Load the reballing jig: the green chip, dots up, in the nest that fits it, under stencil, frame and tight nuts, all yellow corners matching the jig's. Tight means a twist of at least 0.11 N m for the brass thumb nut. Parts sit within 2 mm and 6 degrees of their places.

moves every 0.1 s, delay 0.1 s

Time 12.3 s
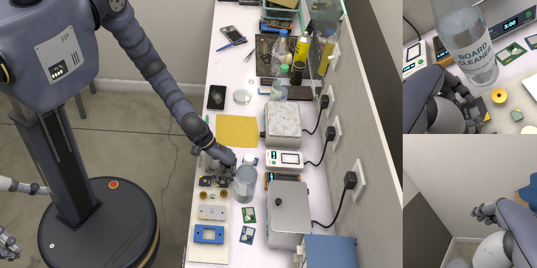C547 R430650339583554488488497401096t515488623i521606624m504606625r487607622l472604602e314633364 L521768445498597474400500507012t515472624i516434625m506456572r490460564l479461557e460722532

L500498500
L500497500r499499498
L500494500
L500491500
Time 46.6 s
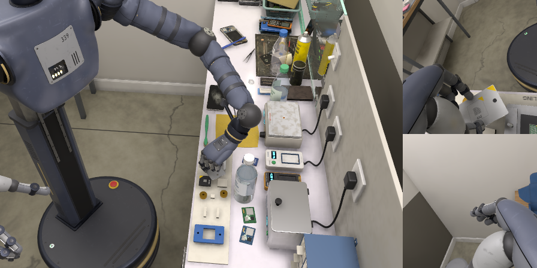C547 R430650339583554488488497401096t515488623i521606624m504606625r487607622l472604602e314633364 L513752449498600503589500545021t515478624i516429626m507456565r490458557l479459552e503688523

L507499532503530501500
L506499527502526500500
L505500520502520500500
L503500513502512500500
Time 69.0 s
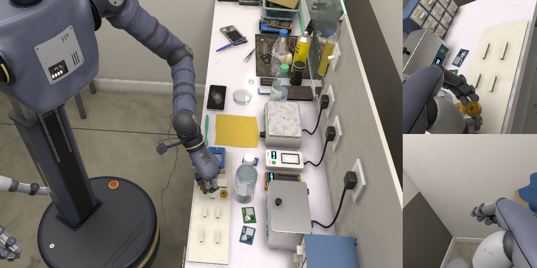C547 R430650339583554488488497401096t515488623i521606624m504606625r487607622l472604602e314633364 L505758433501600500434501575018t515469624i524437625m506436625r490458556l478459552e484708532

L507491523500474500500
L507496528500469501500
L508499530500467500500t501489497i499507498m500505498r500499499l500500499
L508501531501466500500t502488497
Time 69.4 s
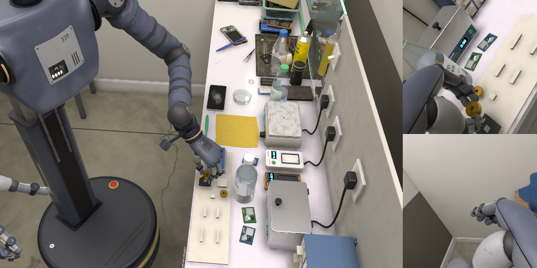C547 R430650339583554488488497401096t515488623i521606624m504606625r487607622l472604602e314633364 L508754442500600499412501548018t515469624i524437625m506436625r490458556l478459552e480710535

L508500530501466500500t502487497m500506498e486509498
L508500530501466500500t502487496i499508498e488508496
L509501531501465500500e488508495
L508501531500465500500e488509494
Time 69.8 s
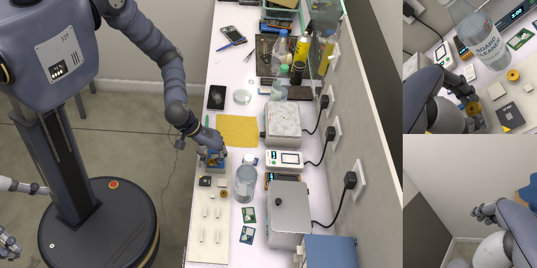C547 R430650339583554488488497401096t515488623i521606624m504606625r487607622l472604602e314633364 L511754455500600500400500500017t515469624i524438625m506436625r490457556l478459551e474714535

L508501531500466500500e489508493
L508502530501467500500e490507492
L508503528501468500500
L505507520501474500500
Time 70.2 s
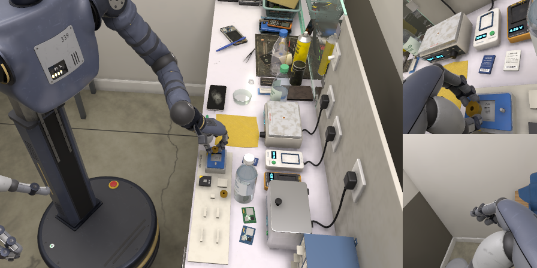C547 R430650339583554488488497401096t515488623i521606624m504606625r487607622l472604602e314633364 L515754468501600499413500451017t515469624i524438626m506437625r490457556l478459551e469718533

L502510512501481501500
L501506505501490500500
hold
L500500500
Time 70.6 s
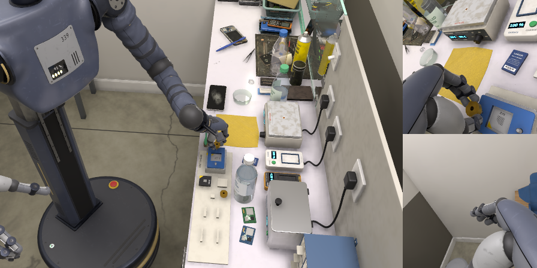C547 R430650339583554488488497401096t515488623i521606624m504606625r487607622l472604602e314633364 L516757474500600500430500428017t515469624i524438626m506437625r490457556l478459551e466720529

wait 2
L500501500
L500502500
L500503500
L500504501
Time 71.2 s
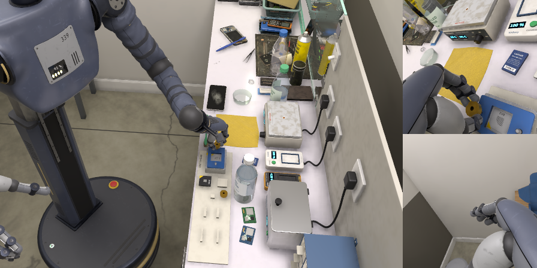C547 R430650339583554488488497401096t515488623i521606624m504606625r487607622l472604602e314633364 L516757474501600501430501428017t515469624i524438626m506437625r490457556l478459551e466720529

L500503501
L500502500
L500502500
L500503500
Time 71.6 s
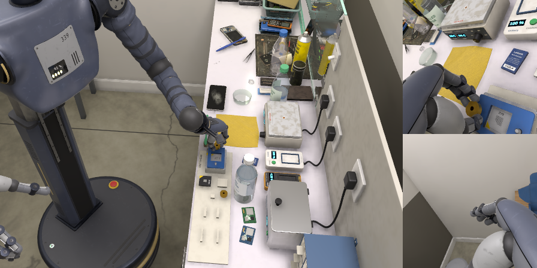C547 R430650339583554488488497401096t515488623i521606624m504606625r487607622l472604602e314633364 L516759475500600501430501428017t515469624i524438626m506437625r490457556l478459551e466720529

L500502500
L500501500
hold
hold
L499501500500509500500t502483495i498509497m499508497
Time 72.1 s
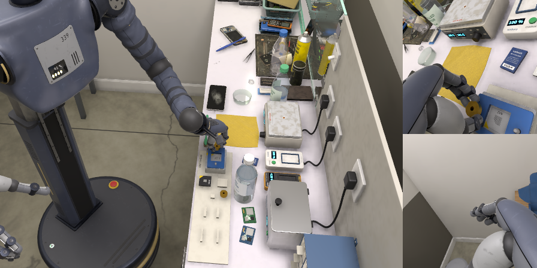C547 R430650339583554488488497401096t515488623i521606624m504606625r487607622l472604602e314633364 L516760475501600501430501428017t515469624i524438626m506437625r490457556l478459551e466720529

L500501500500521500500i498510497
L500501501499537500500t502482494i498511496e510484542
L500501501499550500500m500508497
L500500501500556500500
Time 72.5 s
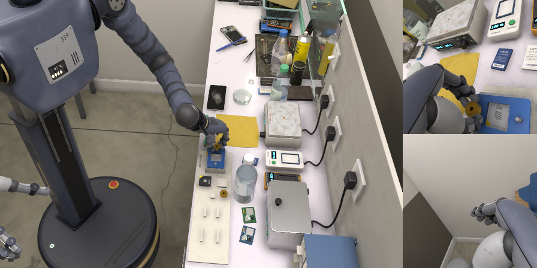C547 R430650339583554488488497401096t515488623i521606624m504606625r487607622l472604602e314633364 L517760475501600500412501453016t516469624i523438625m506437625r490457556l478459551e467717539

L500500501500557501500e521457555
L500501501500557501500
L499501501499556501500
L499500501499551500500
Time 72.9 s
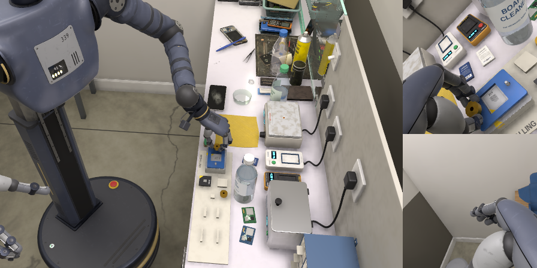C547 R430650339583554488488497401096t515488623i521606624m504606625r487607622l472604602e314633364 L516760475500600501406500534016t516469624i523439625m506438625r490457556l478459551e476700562

L500501501499546501500
L500501501499541501500
L500500501499534500500e522470498
L500500500499529500500e523472493
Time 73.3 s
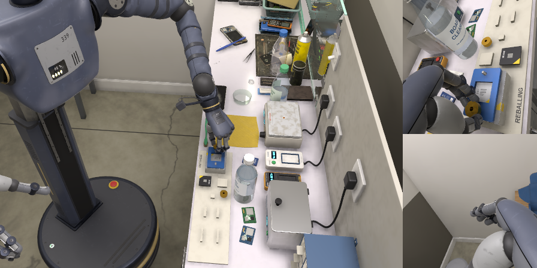C547 R430650339583554488488497401096t515488623i521606624m504606625r487607622l472604602e314633364 L516760475500600500450500587016t516469624i523439625m506437625r490457556l478459551e485683568

L500500500500527501500
L501500501500527501500t501487497i499507498m500506498r500499500e516485489
L501500501500527500500
L501500500500528500500t501486496i499508498
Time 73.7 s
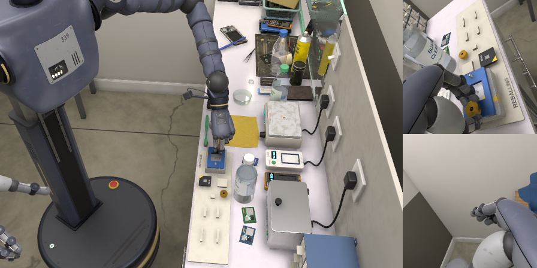C547 R430650339583554488488497401096t515488623i521606624m504606625r487607622l472604602e314633364 L516760475500600500489500599016t516469624i523439625m506437625r490457556l478459551e494673565

L500500500500529500500t500484495i499509497m500507497
L501501500500532500500
L501501500500543500500t500486495
L501500500500552500500t500487496i498508498m500506498e515513463
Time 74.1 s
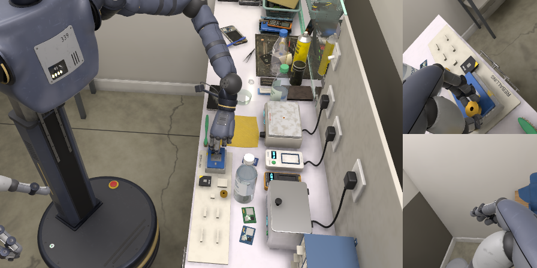C547 R430650339583554488488497401096t515488623i521606624m504606625r487607622l472604602e314633364 L517760475500600500532500595016t515469624i524439625m506437625r490457556l478459551e496676560

L501500499500556500500t501486496
L501500499500557500500t501484495m500507497
L500500499501558500500t501485495e515505450
L500500499501557500500i499508497
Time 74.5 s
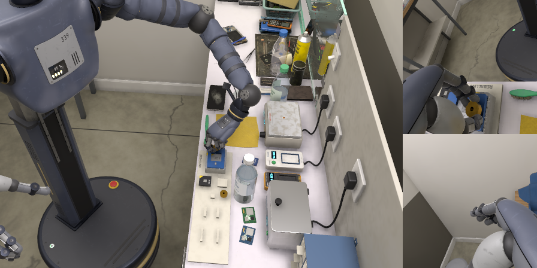C547 R430650339583554488488497401096t515488623i521606624m504606625r487607622l472604602e314633364 L517760475500600499590500543016t515469624i523439626m506437625r490457556l478459551e502681543

L500500499501557499500
L500500499501557499500e507497461
L500500499501557499500t501483495
L500500499501554499500t501481494i498508497
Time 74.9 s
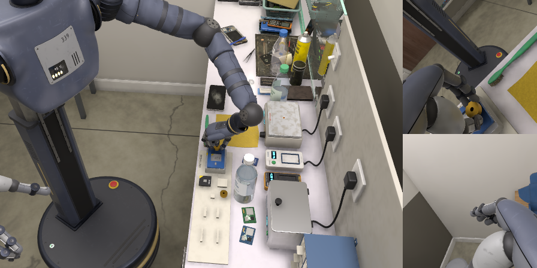C547 R430650339583554488488497401096t515488623i521606624m504606625r487607622l472604602e314634364 L517760475500600499592500461016t515470624i524439625m507438624r490457556l478459551e507681525

L499500499501544499500i498509497m499507497
L499500499500530500500
L499500499500515500500
Lm500508497
